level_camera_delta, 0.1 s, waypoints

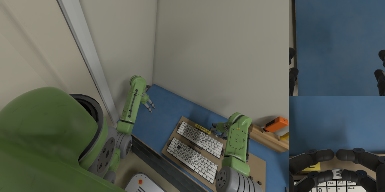R 502 749 313, 13 97 18, 80 1 -60, 2, tips 18 -11 129, 18 7 128, -18 14 131, -18 -13 131. L -6 653 485, 12 98 17, 81 0 -58, 126, tips 18 74 147, 18 -74 147, -18 -74 147, -18 74 147. Base. Camera 787, 0 76 66, 100 0 0

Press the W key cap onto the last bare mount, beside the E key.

R477490485500558500498t500502498i500494497m500488493r500512493 L500500500500500501500 B499500500
